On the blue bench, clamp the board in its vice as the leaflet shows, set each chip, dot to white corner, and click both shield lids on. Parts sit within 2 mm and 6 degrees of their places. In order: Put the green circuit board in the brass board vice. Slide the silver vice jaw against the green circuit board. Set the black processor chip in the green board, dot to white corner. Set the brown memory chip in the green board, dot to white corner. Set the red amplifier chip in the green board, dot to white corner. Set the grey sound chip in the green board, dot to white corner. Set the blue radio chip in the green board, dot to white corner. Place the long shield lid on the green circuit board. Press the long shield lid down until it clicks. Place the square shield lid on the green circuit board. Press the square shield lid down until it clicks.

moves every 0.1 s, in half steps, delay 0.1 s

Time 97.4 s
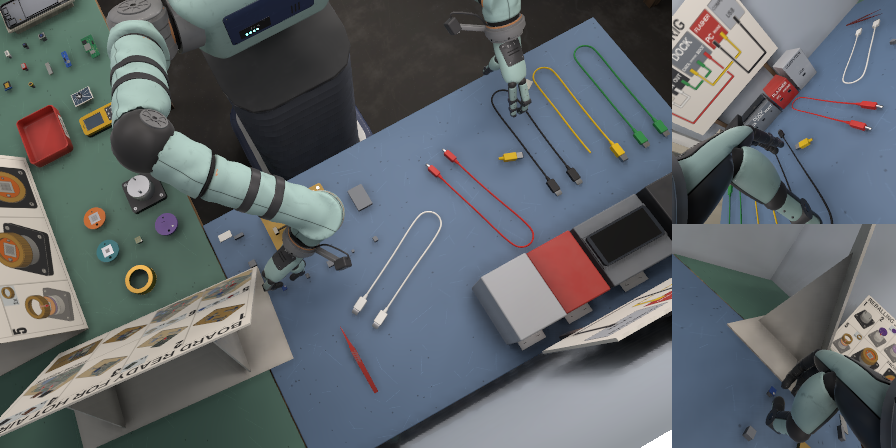C573 R452745296498599487413492452006t514526591i515553592m505537562e414665333 L555725381499600501452499588081t513510603i518411604m503410605e567681473

R493506495
R491506495
R492506497
R492504497
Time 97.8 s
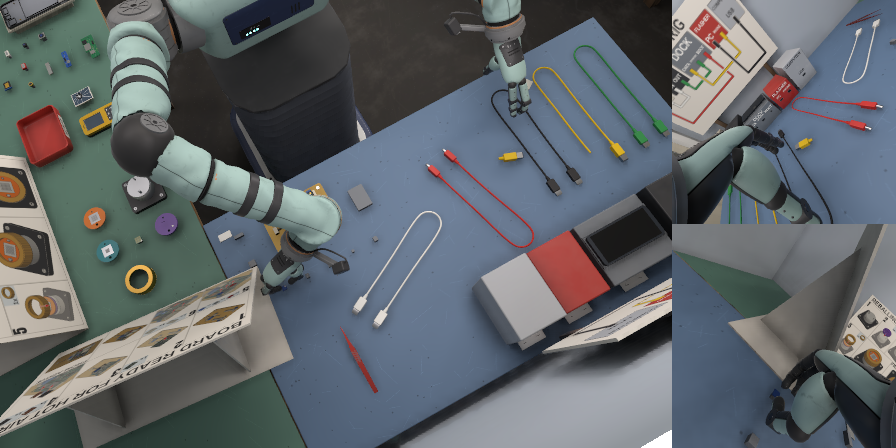C573 R451747294498599487413492452006t514526591i515553592m505537562e414666332 L555725381499600501453499588081t513510603i518411604m503410605e567681473

R494504499
R494504499
R496504500
R496502500
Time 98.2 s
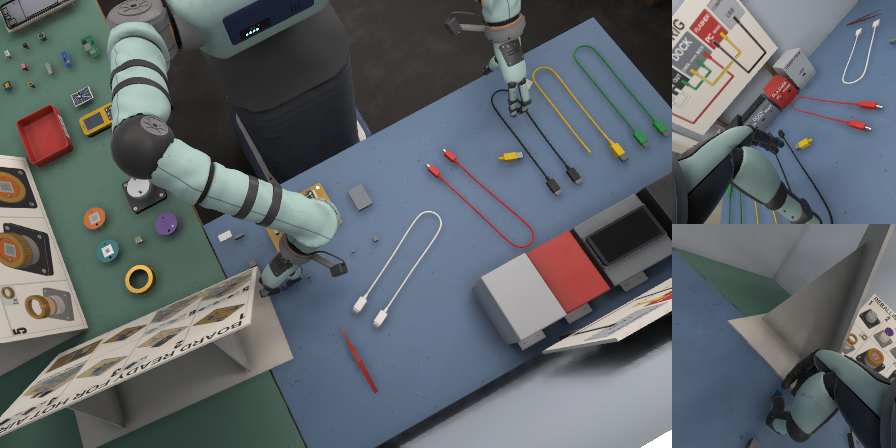C573 R450749294498599487413492452006t514526591i515553592m505537562e413667332 L555725381499600501453499588081t513510603i518411604m503410605e567681473

R498500500
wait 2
Rt500502500i500497500
Rt500505500i501494500
hold
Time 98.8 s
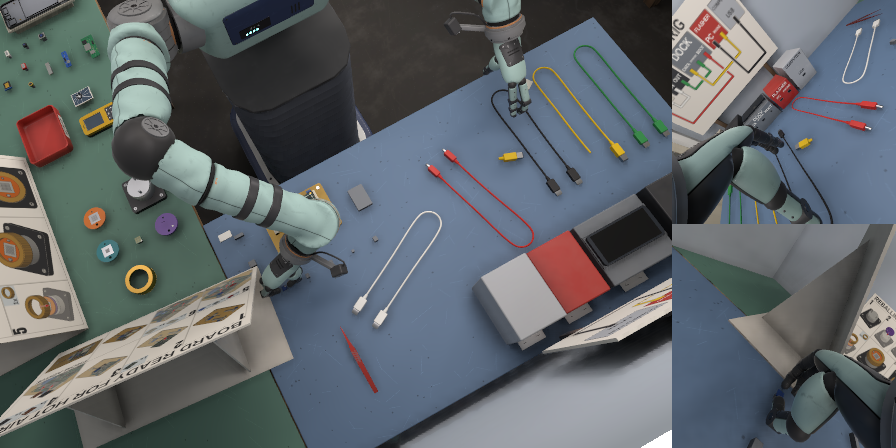C573 R451749294498599487413492452005t514527591i515552592m505537562e413668332 L555725381499600501453499588081t513510603i518411604m503410605e567681473

Ri501494499
Rt500503500i500494499
Rt500499499i500498499
Rt501500498i501497498m500500498
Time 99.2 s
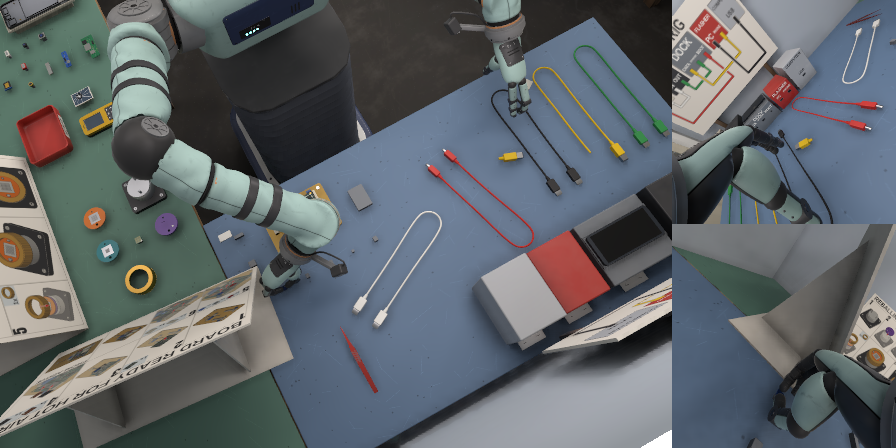C573 R451749294498599487413492452000t514530591i515547593m505536562e413668332 L555725381499600501453499588081t513510603i518411604m503410605e567681473

Rm500500497
Rt501503498i501497498
Rt500504499i500497499m500500497
hold
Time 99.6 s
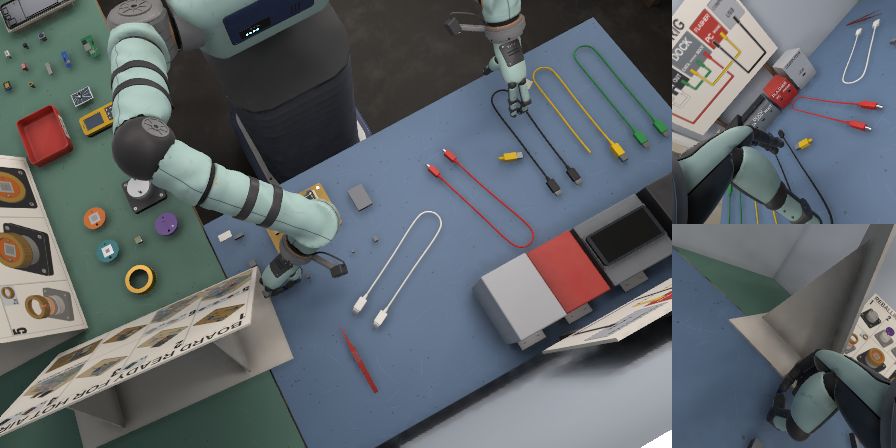C573 R451749294498599487413492452000t515529590i516546592m505537560e413668332 L555725381499600501453499588081t513510603i518411604m503410605e567681473

Rt500503499
hold
hold
R496496502
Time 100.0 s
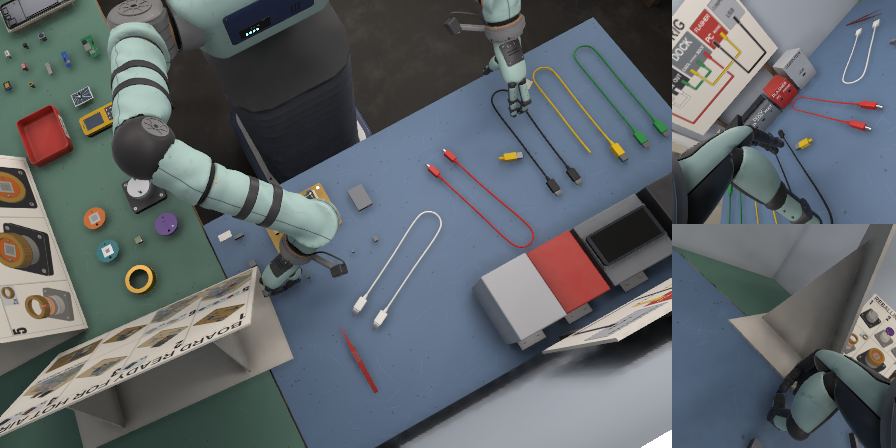C573 R451749294498599487413492452000t515529590i515547592m505537558e413668332 L555725381499600501452499588081t513510603i518411604m503410605e567681473

R496494502
R500492502
R502490504500498500500
R505490506500492500500
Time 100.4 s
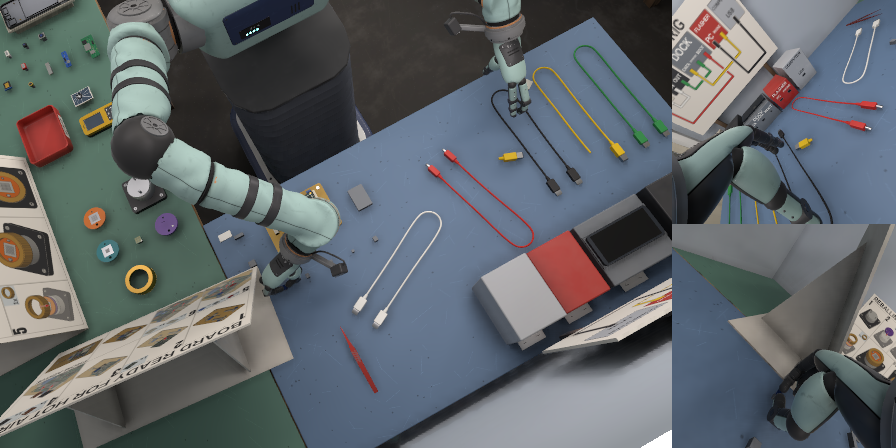C573 R451748294498599487413492451000t515529590i515547592m505537558e413667332 L555725381499600501453499588081t513510603i518411604m503410605e567681473

R505488508500488500500
R507484511500480498500
R508480517500470498500
R506472526500466498500
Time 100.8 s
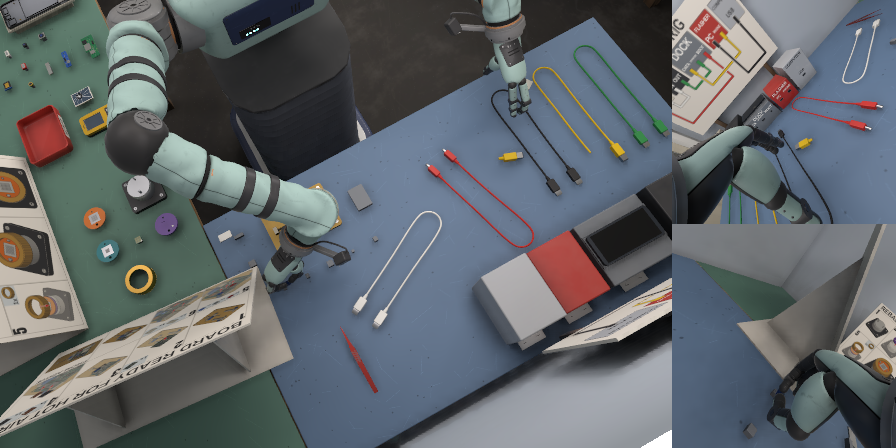C573 R453746296500599487420492441000t515529590i515547592m505537558e412665333 L555725381499600501453499588081t513510603i518411604m503410605e567681473

R505464530500464498500
R505472534500462498500
R504488538502462496500
R502496540502462496500
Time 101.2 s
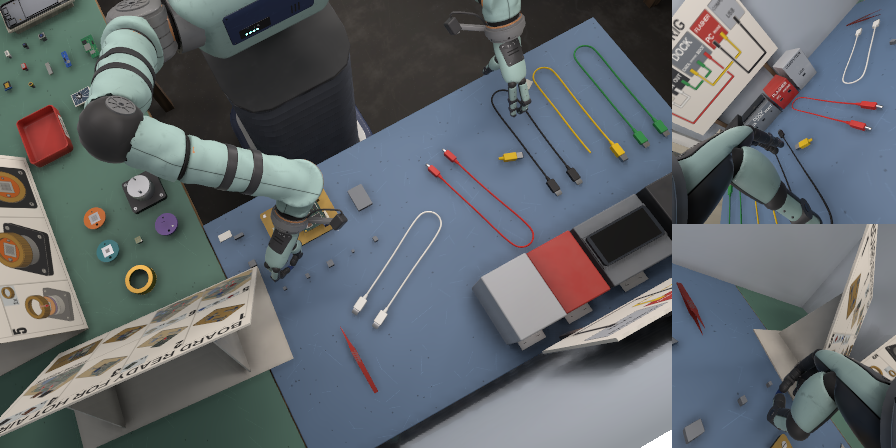C573 R455740303505599487440493420000t515529590i515547592m505537558e406658334 L555725381499600501453499588081t513510603i518411604m503410605e567681473

R504496540500462498500
R504498540500462498500
R504498540502462496500
R504496540502462496500
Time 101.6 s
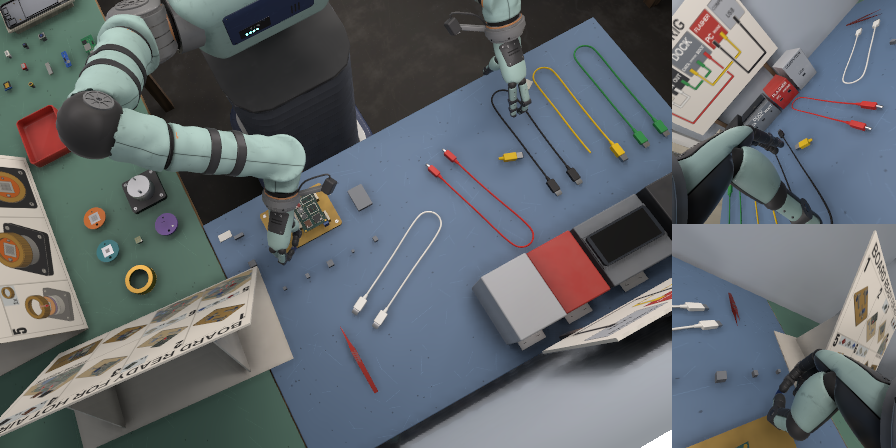C573 R456740311511599489466494406000t515529590i515547592m505537558e400655335 L555725381499600501453499588081t513510603i518411604m503410605e567682473

R506498542502462498500
R508498541502462498500
R508498539502462498500
R505498536504462498500
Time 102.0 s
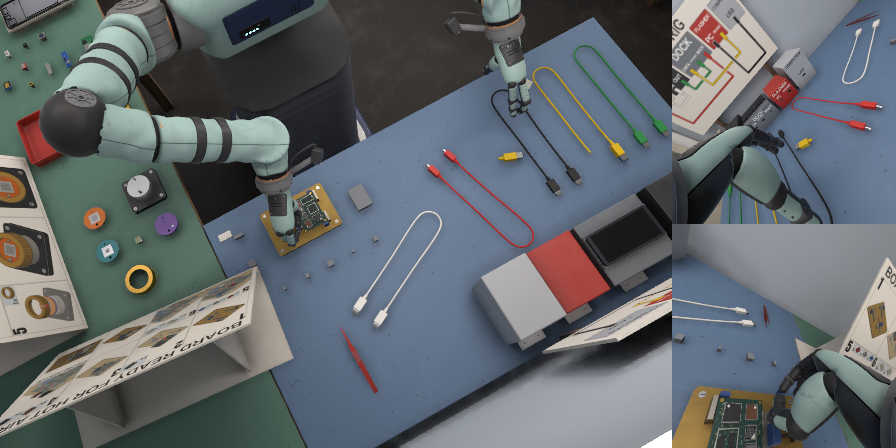C573 R458740320515599494495495400000t515529590i515547592m505537558e395654335 L555725381499600501453499588081t513510603i518411604m503410605e567682473

R505500532504462498500t499502499i501496498
R502506526502462498500
R502512518502462498500
R501514510502466498500
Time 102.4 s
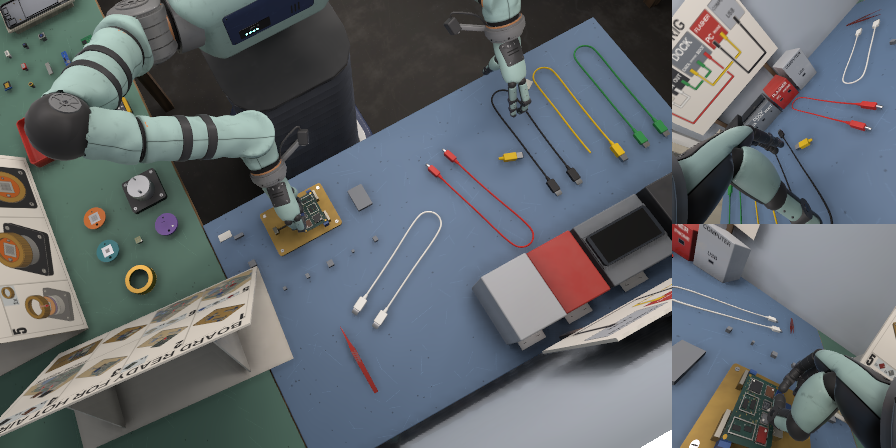C573 R459742327517599500524496403000t515529590i516546592m505537558e389655335 L555725381499600501453499588081t513510603i518411604m503410605e567682473

R498514504502472500500
R496512502502480500500
R496508500502486498500
hold
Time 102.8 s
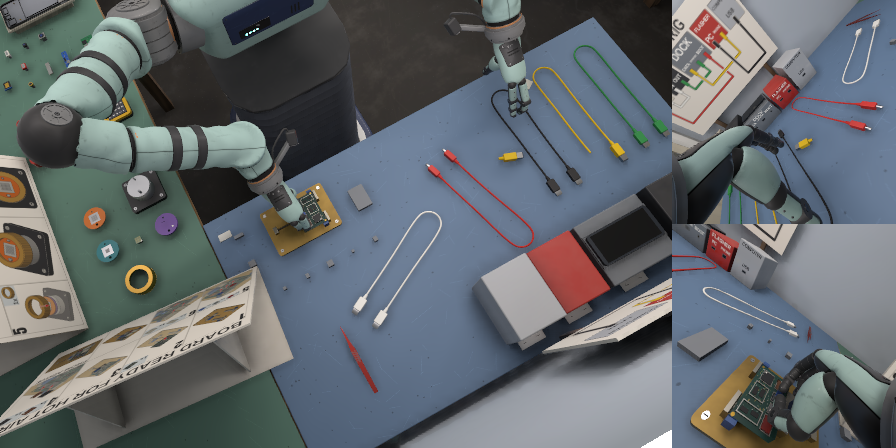C573 R460745327517598505542497409000t514529590i516546592m505537558e384658333 L555725381499600501453499588081t513510603i518411604m503410605e567682473

R498498500500498500500
hold
hold
R498498502
hold
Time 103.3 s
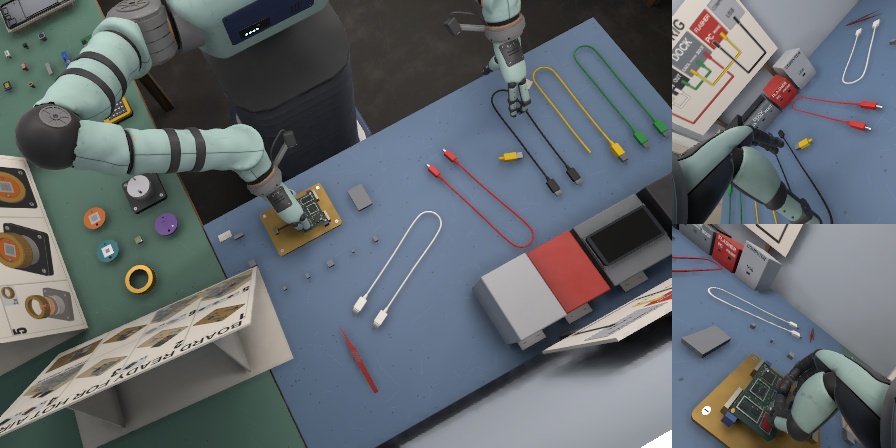C573 R460746327517598505544497410000t514529590i516546592m505537558e383659333 L555725381499600501453499588081t513510603i518411604m503410605e567682473

R498498502500498500500
R498498502500496500500
R498500502
R498504502
hold
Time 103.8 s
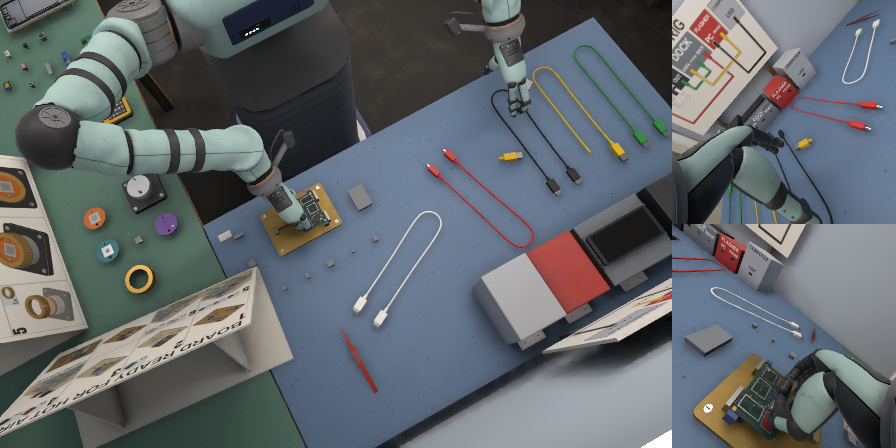C573 R460746328516598506546497411000t514529590i516546592m505537558e383660333 L555725381499600501453499588081t513510603i518411604m503410605e567682473

hold
hold
R498498498
Rt501506499i501495497m500500499
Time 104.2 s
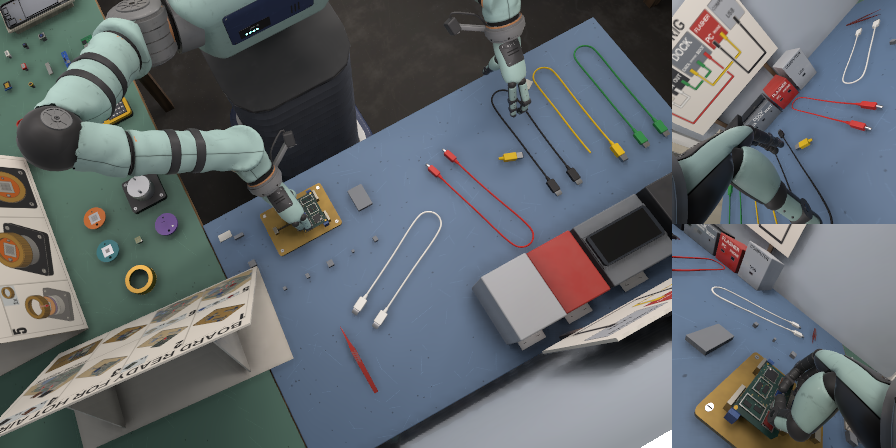C573 R460746328516598506546498411000t514529590i516546592m505537558e383660333 L555725381499600501452499588081t513510603i518411604m503410605e567682473

Rt501507498i501493496m500500498
Rt501506498i501495497
Rt500502499i500498499m500500501
Rt500499500i500501500
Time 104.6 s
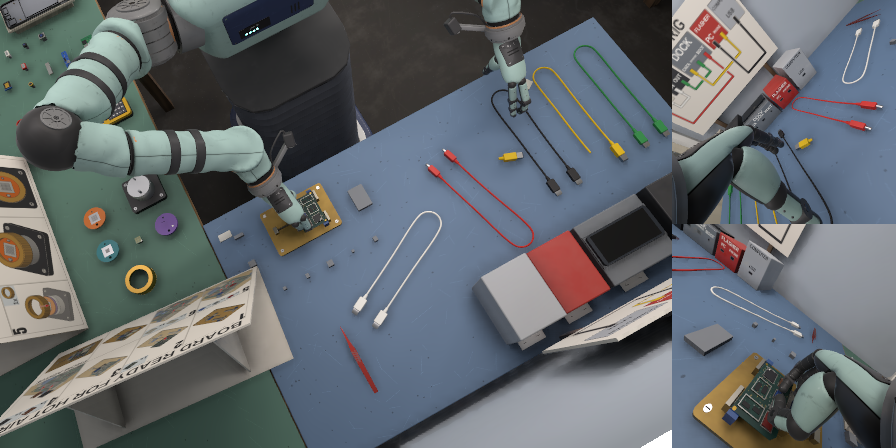C573 R460746327516598506546498411000t515529591i516546593m505537556e383660333 L555725381499600501452499588081t513510603i518411604m503410605e567682473

Rt500498500
Rt500497500i500502500
Rt500496500i500503500
Rt500495500i500504500
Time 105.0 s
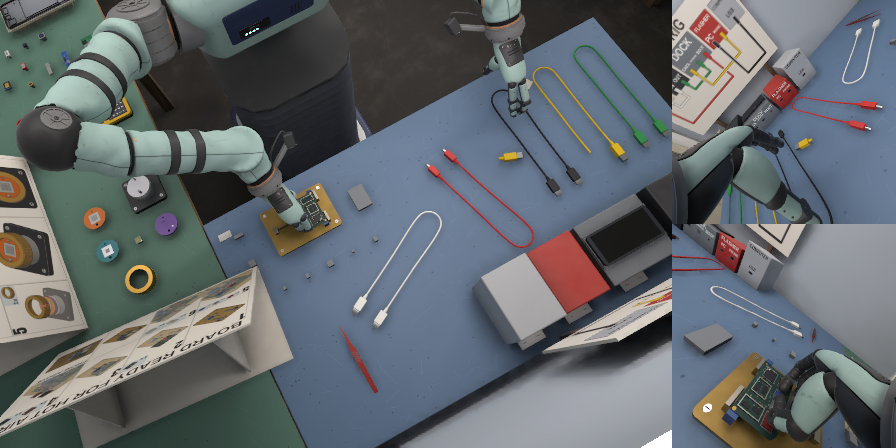C573 R460746327516598506546498411001t515528590i516547592m505537558e383660333 L555725381499600501453499588081t513510603i518411604m503410605e567682473

Rt499496500
Rt499496500i499503500
hold
hold
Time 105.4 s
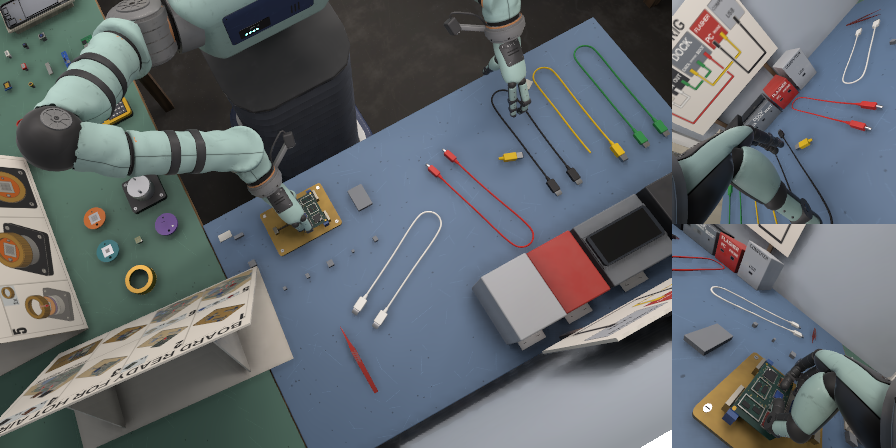C573 R460746327516598506546497411008t514523590i515551592m505537558e383660333 L555725381499600501453499588081t513510603i518411604m503410605e567682473

R498494500i500501500
R496492502t500500499
R498486502t501502500i500502500m500500501
R498480502t501504500i500501500m500500503
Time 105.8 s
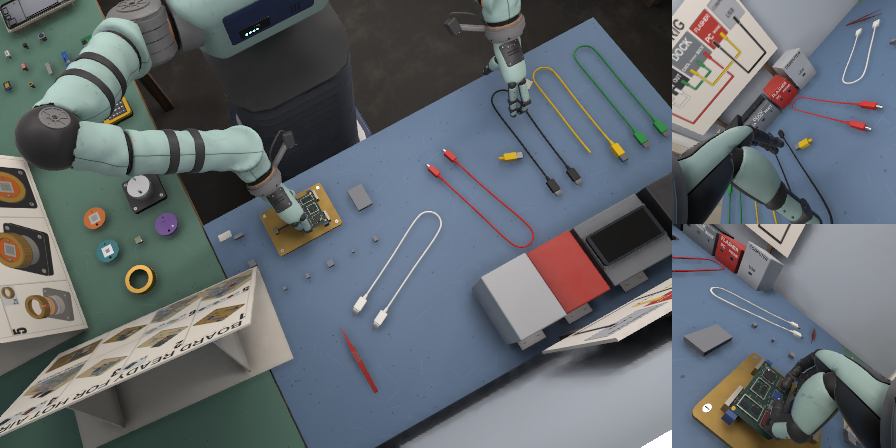C573 R459746327516598506546498411009t514523589i515552592m505537558e383660333 L555725381499600501453499588081t513510603i518411604m503410605e567682473

R494478503502500502500t501504500m500500503
R490478505506500503500t500503501i500499500m500500503
R488486505509500505500
R488494503509500505500
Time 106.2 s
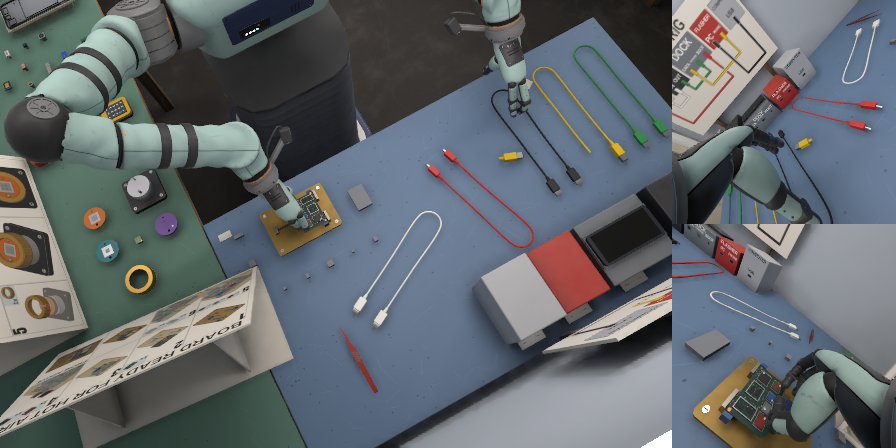C573 R458742328515599509546501411005t515526590i515553592m505536561e381657335 L555725381499600501453499588081t513510603i518411604m503410605e567682473

R492496503m500500501
R496498502502500500500
hold
hold
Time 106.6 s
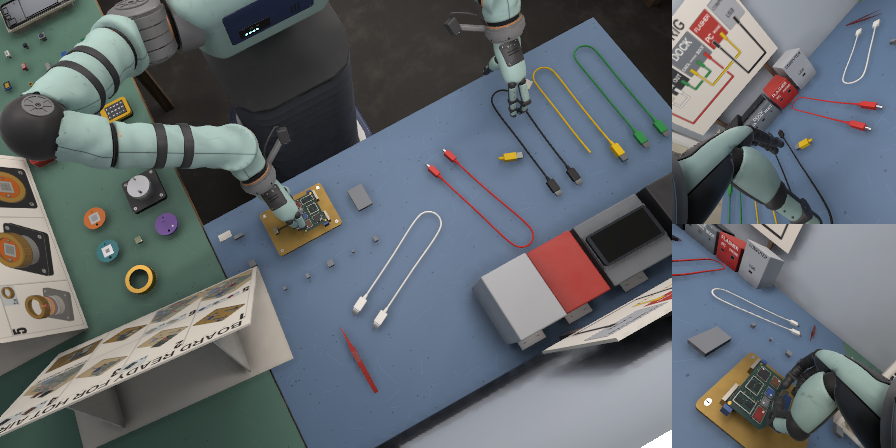C573 R457742328513598512546505411004t514527591i515552592m505536562e379656336 L555725381499600501453499588081t513510603i518411604m503410605e567682473

R498494502
R496490500t500497500i499503500
R490492499
R480494498
R459494496496500500500e456510506
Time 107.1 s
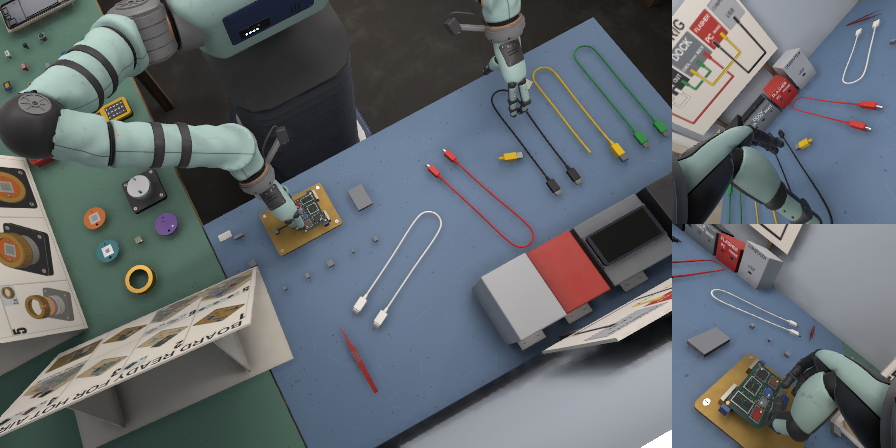C573 R456741328513598512546505411007t514525591i515554592m505536562e378656336 L555725381499600501453499588081t513510603i518411604m503410605e567682473

R439496490494498501500e427524511
R420498487494500501500e401544517
R408498487494500501500e387552533
R404496485492500501500e388550549
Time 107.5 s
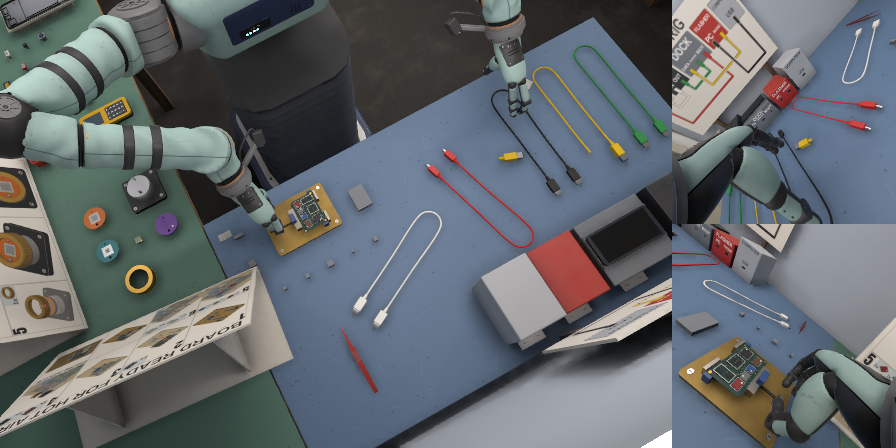C573 R444740326513599509546502411009t514524591i514555592m505536562e362661339 L555725381499600501453499588081t513510603i518411604m503410605e567682473

R408496485492500501500e397550560
R418494488494500501500
R433500490496500500500
R457510494496500502500
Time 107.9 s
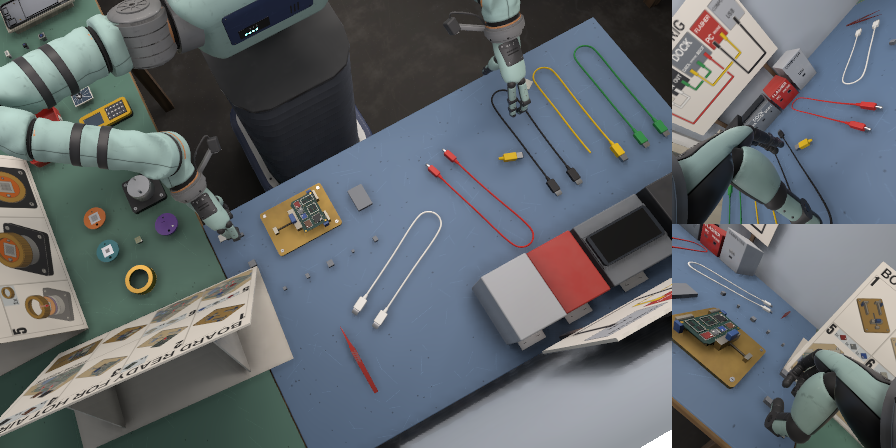C573 R424740322513599503546497411009t514524591i514555592m505536562e338672353 L555725381499600501453499588081t513510603i518411604m503410605e567682473

R476520496
R490522499
R496518502
R498508502
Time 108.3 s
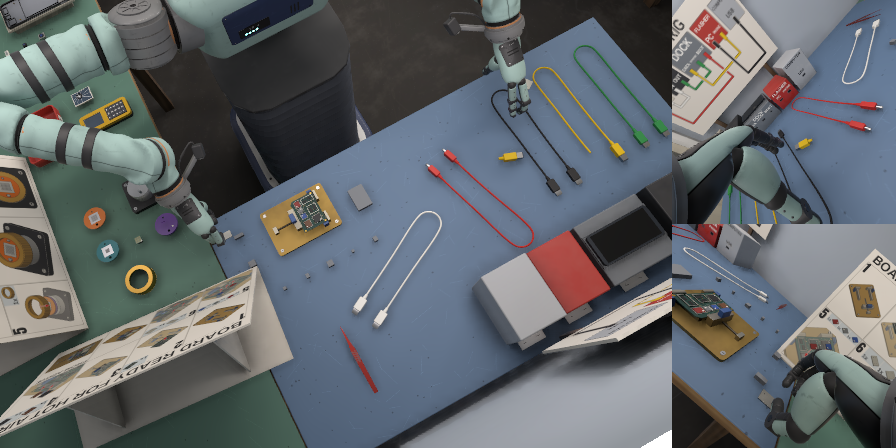C573 R418744321513599502546496412009t514524591i514555592m505536562e333675357 L555725381499600501452499588081t513510603i518411604m503410605e568682473

R500500502
R500498502
hold
R500498500
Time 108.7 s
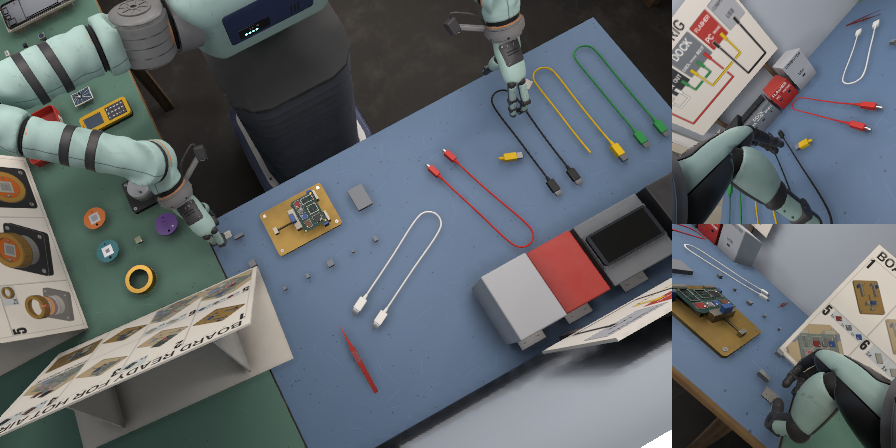C573 R418745321512599502546496411009t514524591i514555592m505536562e334675357 L555725381499600501453499588081t513510603i518411604m503410605e567682473

R504506498500498500500
R508516495500496500500
R507518493
R506518495500498498500
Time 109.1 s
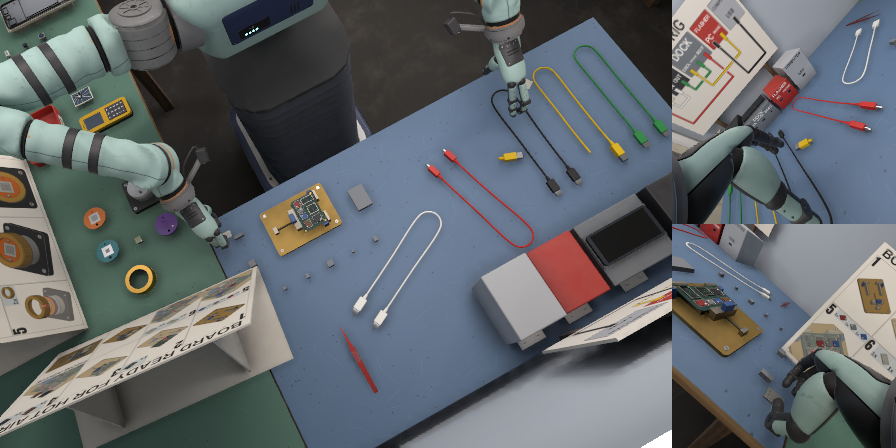C573 R419748320512599502548496412009t514524591i514555592m505536562e335675354 L555725381499600501452499588081t513510603i518411604m503410605e567682473

R502514500
R498508502
R498502502
hold
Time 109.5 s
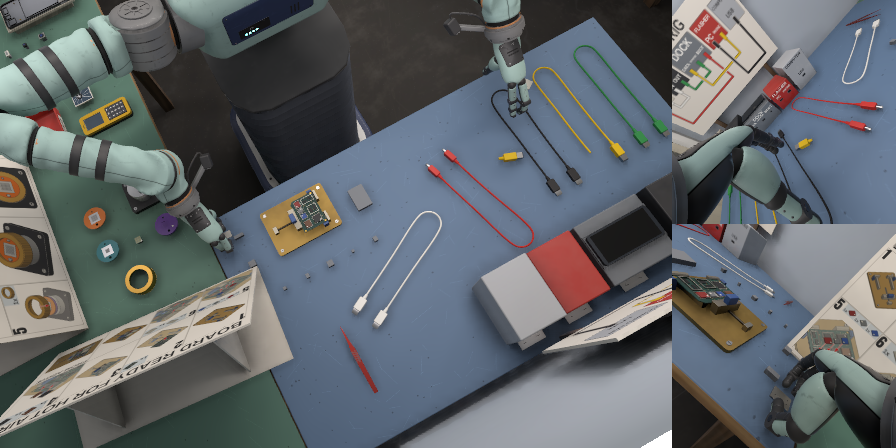C573 R420751320513599502548495413009t514524591i514555592m505536562e337675352 L555725381499600501453499588081t513510603i518411604m503410605e567682473

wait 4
R500498502
Rt500499500
hold
hold
hold
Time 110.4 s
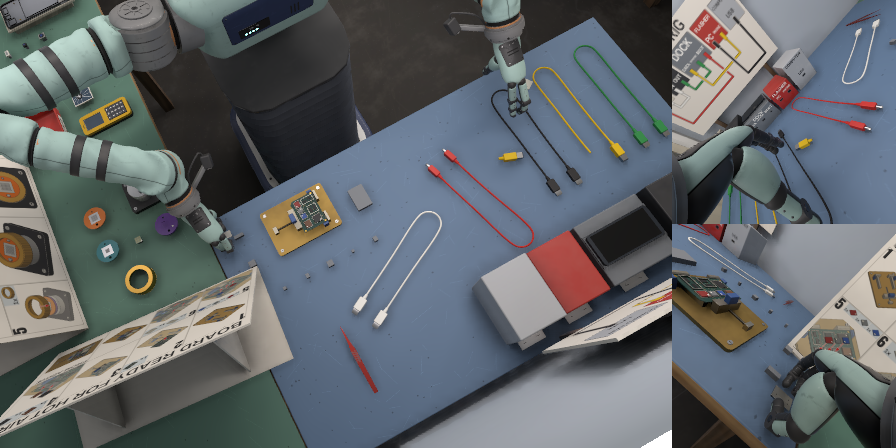C573 R420751320513599502548495413009t514524590i514555592m505536562e338675352 L555725381499600501453499588081t513510603i518411604m503410605e567682473

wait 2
R500500502
Rt501505500i501494499
Rt501505500
hold
Ri500495500
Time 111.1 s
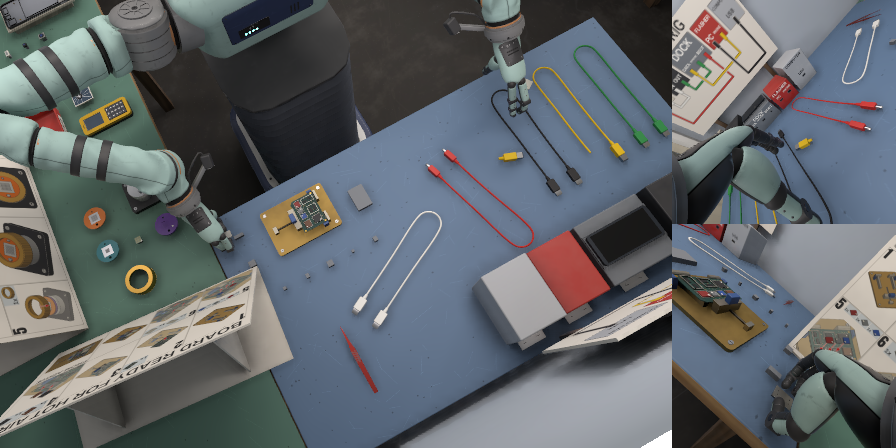C573 R420752320513599502548495413005t515527590i515551592m505536562e338675351 L555725381499600501453499588081t513510603i518411604m503410605e568682473

Rt500498500i500499500
R498500500t500501499i500497499m500500498
Rt500503498i501496498m500500497
R498498502
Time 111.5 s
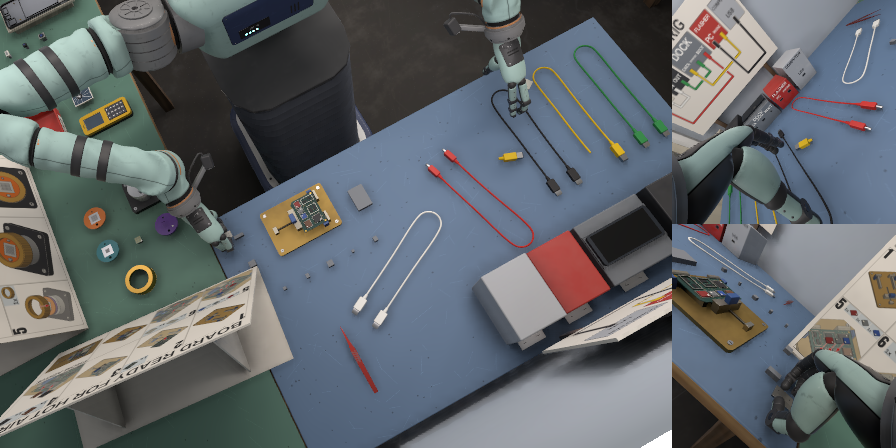C573 R420752320513599502548495413004t515526590i515550591m505536561e338675351 L555725381499600501452499588081t513510603i518411604m503410605e568682473

Rm500500497
Rm500500497
R498500502t500504498i500496498
hold
Rm500500497
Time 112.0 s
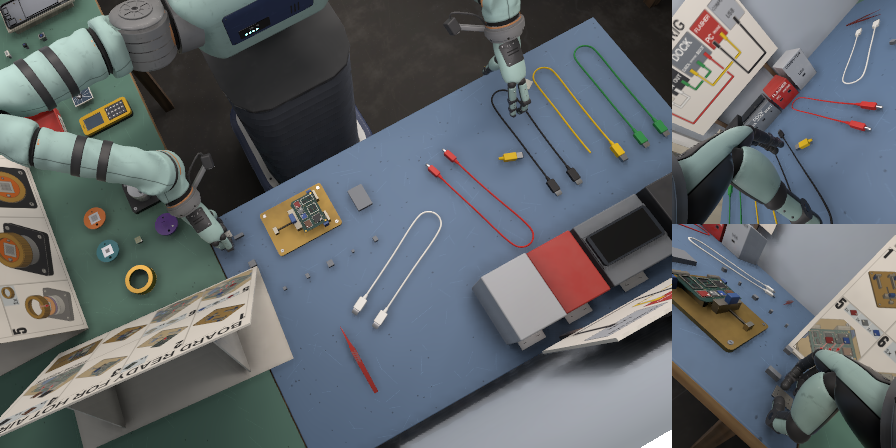C573 R420752320513599502548495413004t515526590i515550591m505536557e338675352 L555725381499600501453499588081t513510603i518411604m503410605e567682473

hold
hold
R498496500t501504499m500501498
R498494500
R498488502
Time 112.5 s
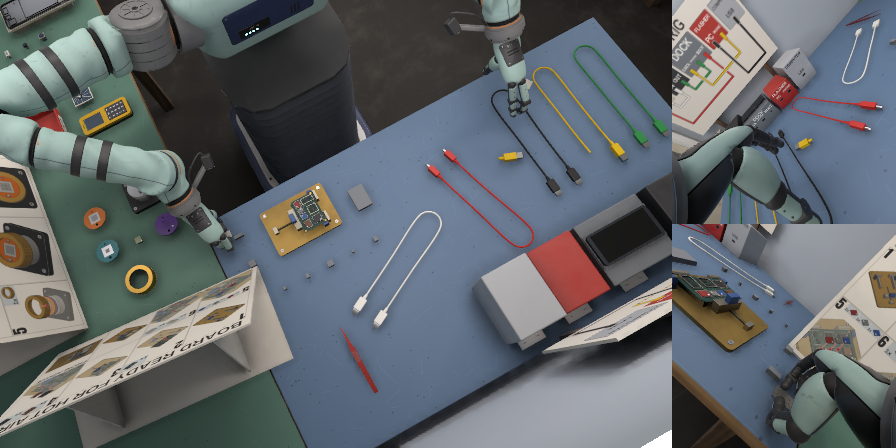C573 R420752320513599502548495413004t515526590i515550591m505537554e338675352 L555725381499600501453499588081t513510603i518411604m503410605e567682473

R500482502
R500476502
R504472504
R513472507
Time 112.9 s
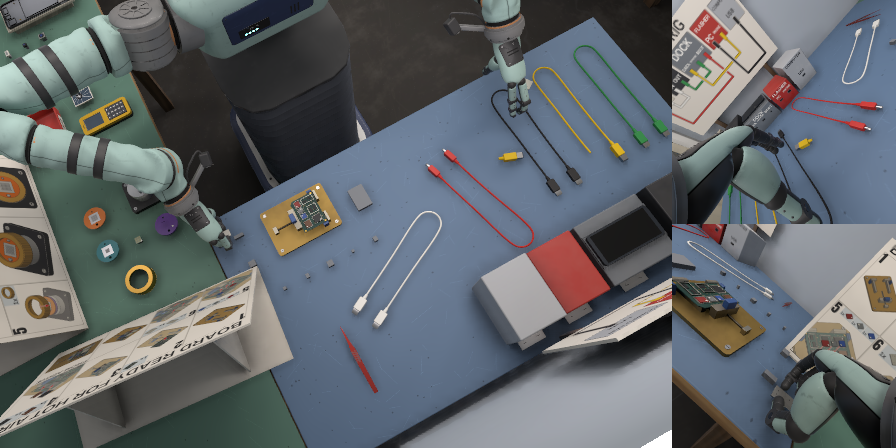C573 R420749320513599502548495413005t515526590i515550591m505537553e337675353 L555725381499600501453499588081t513510603i518411604m503410605e567682473

R523472512
R538472517
R548476522502500498500
R561480526502500496500
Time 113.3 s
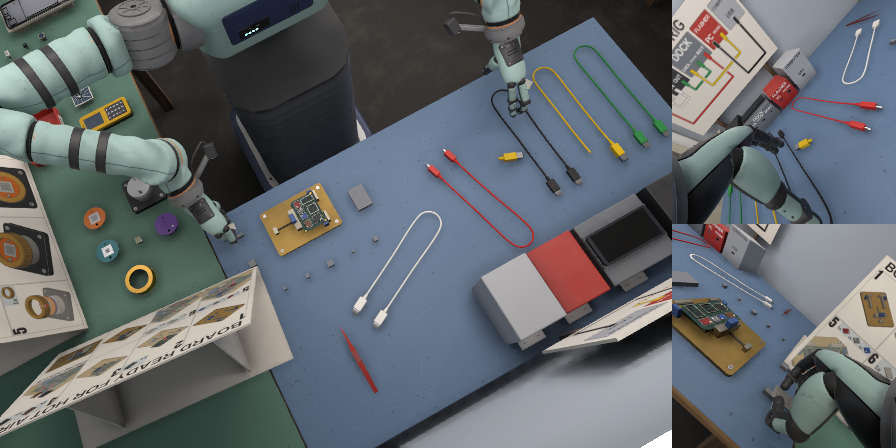C573 R425743322513599502548495413005t515526590i515550591m505537553e339673351 L555725381499600501452499588081t513510603i518411604m503410605e567682473

R567484530502500496500e578460452
R569494532e590458451
R569500530502500496500e590474455
R569500530e591482461
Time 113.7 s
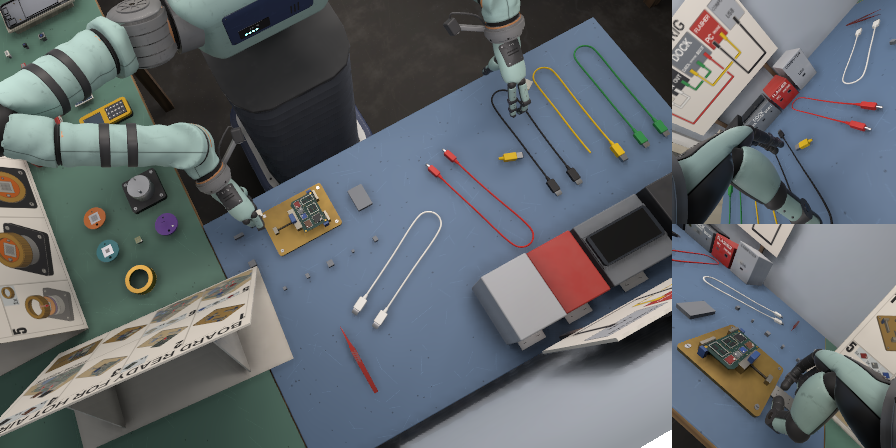C573 R440740328515599503548495413005t515526590i515550591m505537553e355665341 L555725381499600501452499588081t513510603i518411604m503410605e568682473

R565496528502500496500
R559496527
R552498523
R540504516502500496500
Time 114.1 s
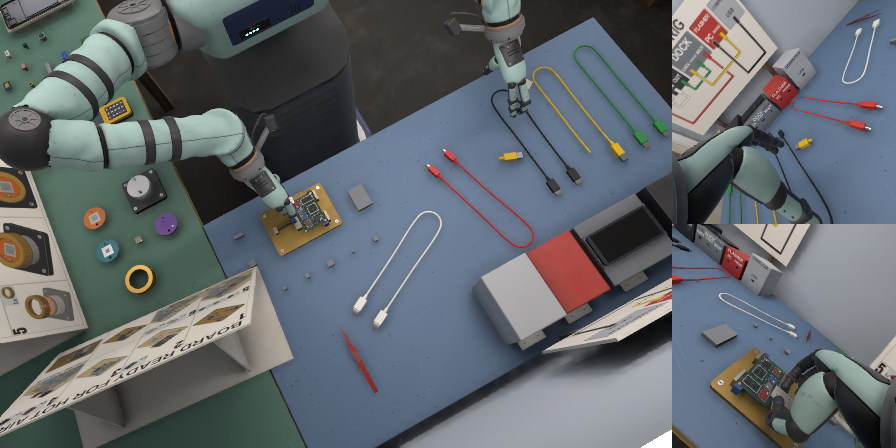C573 R455741334517598505548496412005t515526590i515550591m505537553e374662334 L555725381499600501452499588081t513510603i518411604m503410605e567682473

R527508511t500505498i501495499
R515510507
R504512504
R498510502
